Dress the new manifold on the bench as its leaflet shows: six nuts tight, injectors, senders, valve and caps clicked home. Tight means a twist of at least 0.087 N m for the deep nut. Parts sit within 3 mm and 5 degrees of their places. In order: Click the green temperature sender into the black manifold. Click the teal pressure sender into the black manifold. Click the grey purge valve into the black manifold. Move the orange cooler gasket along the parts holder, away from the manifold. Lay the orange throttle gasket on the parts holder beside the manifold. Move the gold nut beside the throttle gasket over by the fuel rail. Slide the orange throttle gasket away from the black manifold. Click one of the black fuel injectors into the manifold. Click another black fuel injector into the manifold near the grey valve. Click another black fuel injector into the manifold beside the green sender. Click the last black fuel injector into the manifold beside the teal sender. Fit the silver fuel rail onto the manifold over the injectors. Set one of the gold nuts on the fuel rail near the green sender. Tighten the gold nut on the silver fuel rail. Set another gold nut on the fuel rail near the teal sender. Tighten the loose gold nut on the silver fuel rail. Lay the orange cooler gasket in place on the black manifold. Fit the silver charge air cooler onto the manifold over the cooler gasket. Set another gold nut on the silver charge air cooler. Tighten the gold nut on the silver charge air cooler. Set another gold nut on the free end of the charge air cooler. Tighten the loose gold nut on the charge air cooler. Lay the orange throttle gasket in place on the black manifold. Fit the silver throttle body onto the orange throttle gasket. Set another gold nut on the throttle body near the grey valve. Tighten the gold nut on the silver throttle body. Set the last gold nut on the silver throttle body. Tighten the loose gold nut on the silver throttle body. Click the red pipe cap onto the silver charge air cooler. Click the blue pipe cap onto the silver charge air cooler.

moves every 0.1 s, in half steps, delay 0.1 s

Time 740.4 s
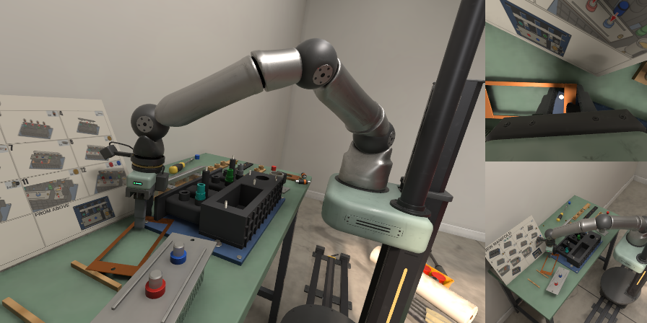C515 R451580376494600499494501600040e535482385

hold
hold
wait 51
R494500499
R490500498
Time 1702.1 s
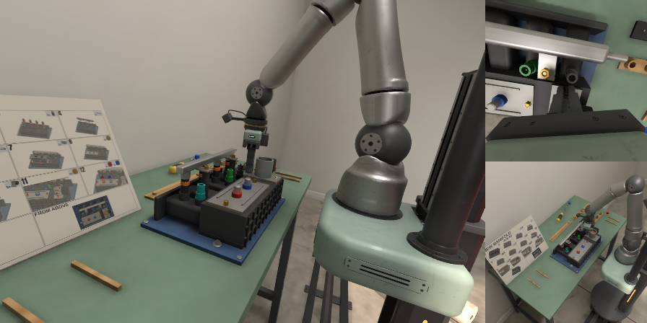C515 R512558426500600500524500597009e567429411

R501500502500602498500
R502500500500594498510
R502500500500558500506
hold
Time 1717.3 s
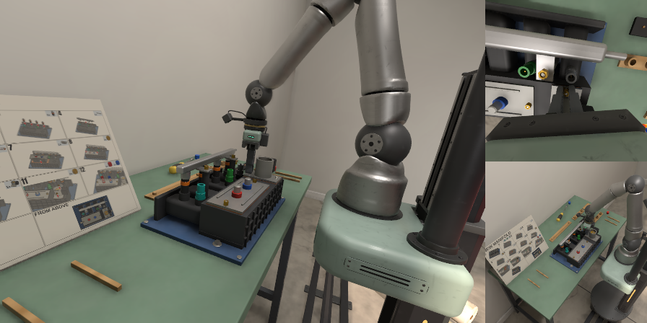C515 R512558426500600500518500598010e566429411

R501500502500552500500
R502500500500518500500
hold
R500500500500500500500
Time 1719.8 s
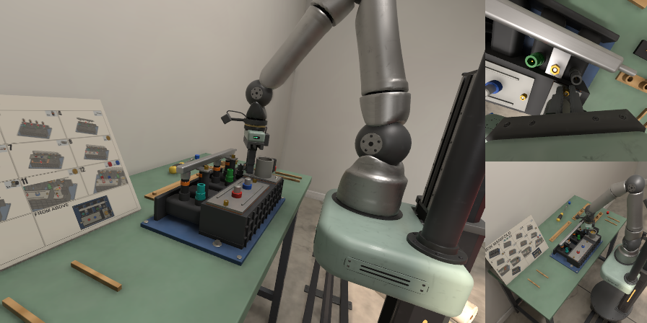C515 R512558426500600500487500599010e567429411

hold
hold
hold
R500500502500540500500
R500500502500572500500
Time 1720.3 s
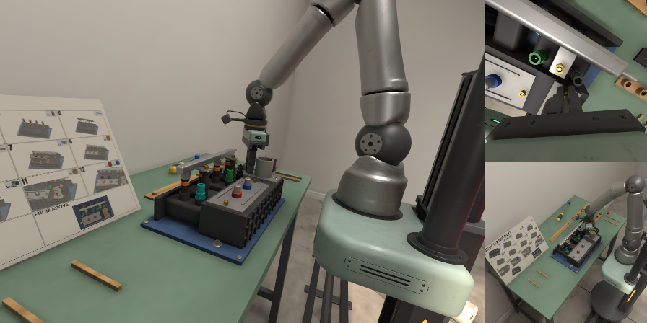C515 R512558426500600500486500599009e567429411

R500500502500554500500
R500500502500520500500
hold
hold
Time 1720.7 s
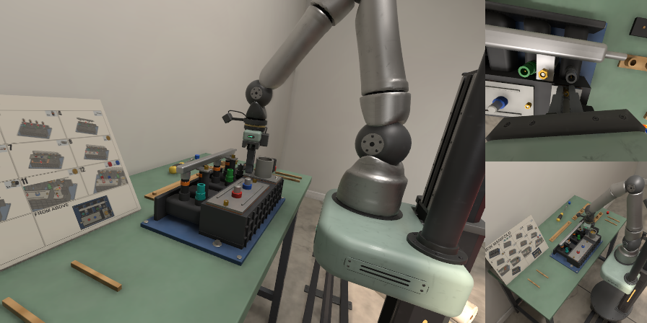C515 R512558426500600500517500598010e566429410

R500500502500540500500e501500502
R501500502500572500500
R501500502500552500500
hold
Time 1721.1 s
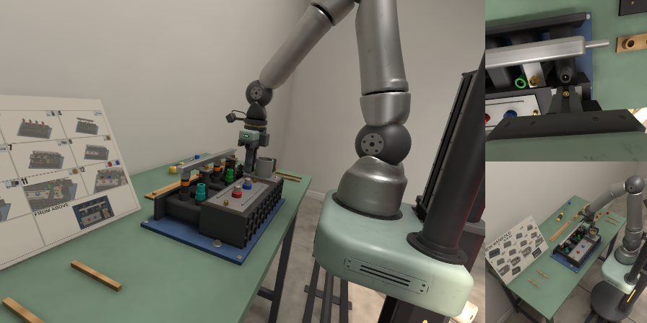C515 R512558426500600499548501588010e566429410

R500500500
hold
R500500500502506500500
R500500500502538500500
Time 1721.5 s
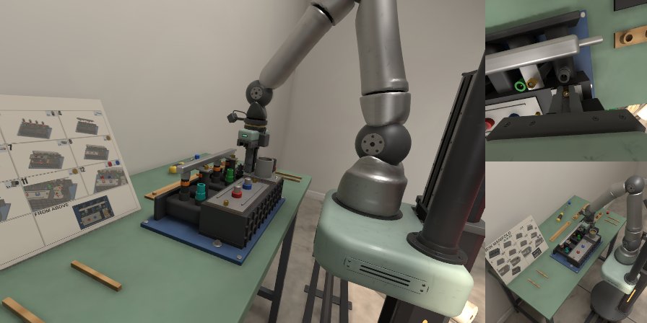C515 R512558426500600500551500586010e566429409

R501500502500566500500
R502500500498550500500
R500500500
hold
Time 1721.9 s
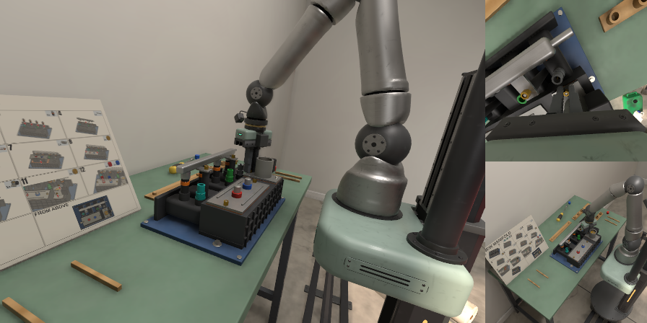C515 R512558426500600500576500565009e566428408

hold
R500500500500502500510
R500500500500502500505
hold
hold
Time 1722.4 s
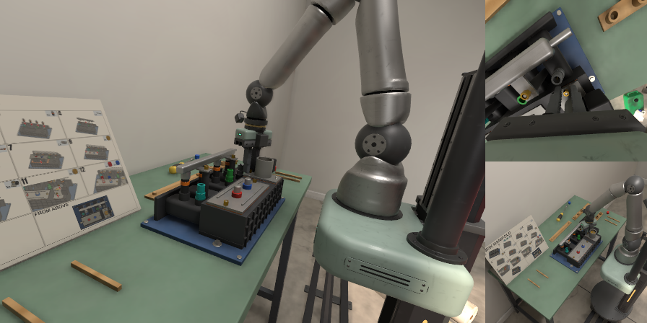C515 R512558426500600500577500564014e566428408

R500500500500478500500
R498500500500442500500
R499500498500418500500
R499500498500410500500
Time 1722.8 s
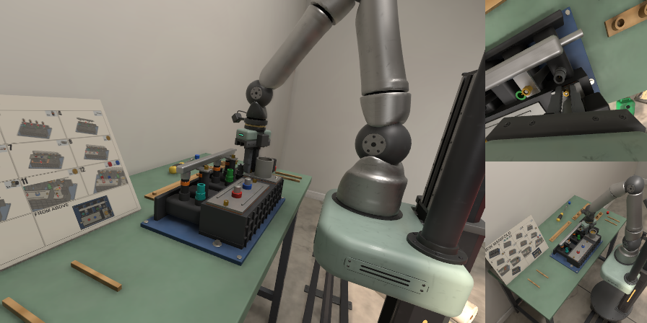C515 R512558426500600500562500578014e566429409

R500500498500408500500
R500500498500408500500
R500502498500428500486
R500500500500466500500
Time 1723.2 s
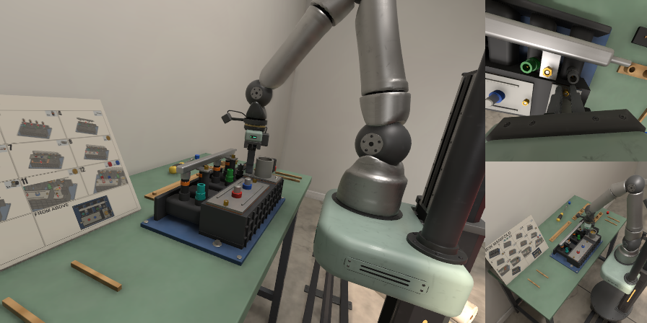C515 R512558426500600500498500600014e567429411

R500500500
hold
hold
hold
R500500502500540500500
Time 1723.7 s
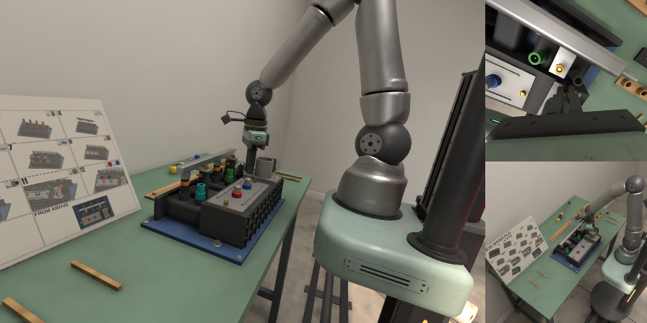C515 R512558426500600500483500598009e567429411

R500500502500572500500
R500500502500554500500
hold
R500500500500504500500
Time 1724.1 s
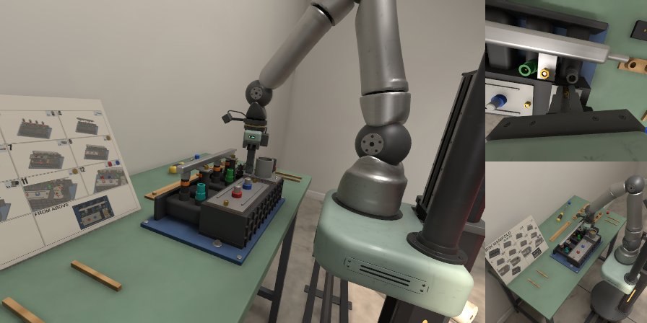C515 R512558426500600500516500599010e566429410

hold
hold
R500500502500538500500
R501500502500572500500
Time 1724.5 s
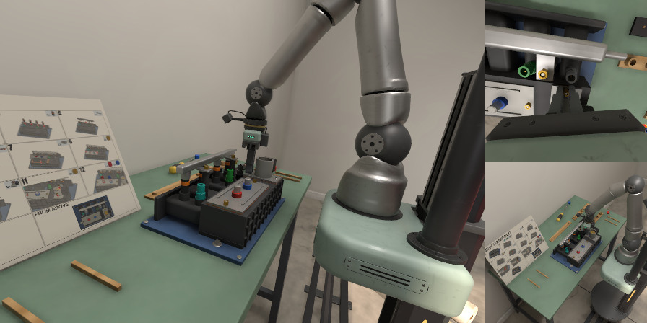C515 R512558426500600500521500598010e566429410

R500500502500554500500
hold
R500500500
hold
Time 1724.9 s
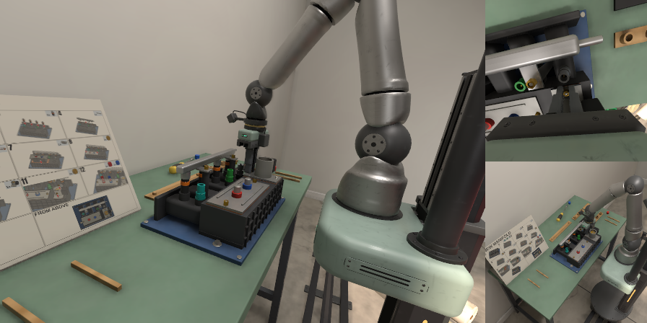C515 R512558426500600499551500586010e566429409

R500500500502506500500
R500500500502538500500
R501500502500566500500
R502500500500550500500
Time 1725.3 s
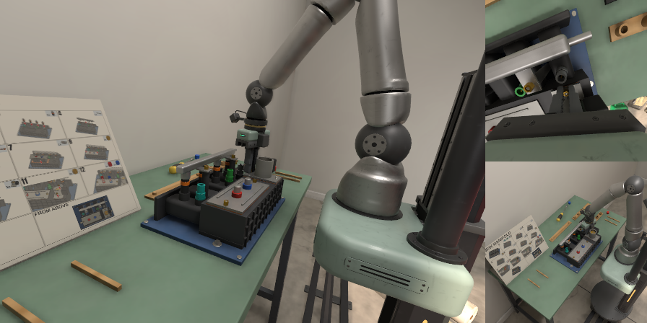C515 R512558426500600500566500575009e566428408

hold
R500500500
hold
R500500500498502500510
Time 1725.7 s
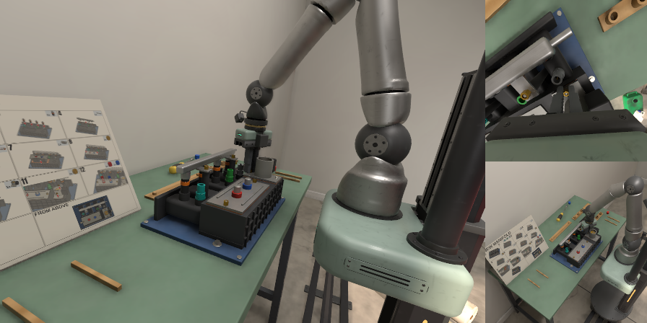C515 R512558426500600500576500565009e565428407

R500500500498502500505
R500500500500494500500
R500500500500460500500e504500509
R499500498500426500500
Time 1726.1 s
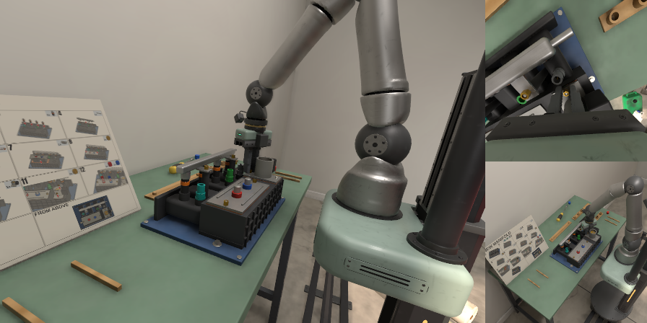C515 R512558426500600500573500569014e565428408

R499500498500412500500
R499500498500408500500
R500500498500408500500
R500500498500416500486
